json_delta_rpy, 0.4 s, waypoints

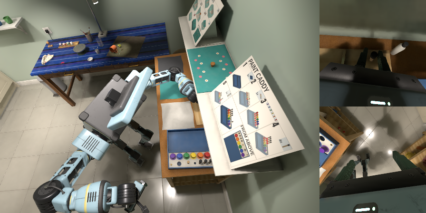R 469 -334 233, 0 0 -100, 0 -100 0, 110. L 620 420 94, 69 31 -65, 39 -92 -3, 29. Base. Camera 672 -261 1127, -35 41 -84, 87 48 -12

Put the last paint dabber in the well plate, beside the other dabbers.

{"left": {"position": {"x": 0.6, "y": 0.2, "z": -0.8}, "rotation": {"roll": 0.0, "pitch": -0.1, "yaw": 0.0}, "grip": 0.22}}
